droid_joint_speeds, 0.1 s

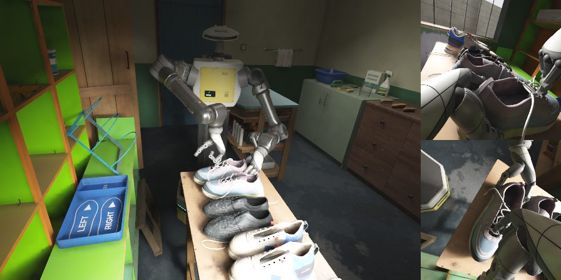R joints 99 32 -112 67 -64 60 138, 650 -80 312, 3 -60 -80, 6 80 -59, 62, tips 10 0 134, 16 108 135, 7 47 80, -11 43 71. L joints 20 28 -30 108 35 -47 64, 647 78 237, 6 -77 -63, -100 -7 -2, 66, tips 12 -7 134, 28 -89 135, 9 -90 135, -10 -93 131. Torso joints 685. Base. Camera 1611 -124 869, -90 6 -43, 4 100 5

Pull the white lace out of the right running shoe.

[0.20, -0.47, -0.24, -0.35, -0.09, 0.51, 0.11, 0.55, 0.000, 0.000, 0.000, 0.001, -0.020, 0.000, 0.000, 0.000, 0.000, 0.000, 0.000, 0.000, 0.00, 0.00, 0.00, 0.00, 0.00, 0.00, 0.00, 0.51, 0.000, 0.000, 0.000, 0.000, 0.000, 0.000, 0.000, 0.000, 0.000, 0.000, 0.000, 0.000, 0.001, 0.000, 0.000, 0.00]
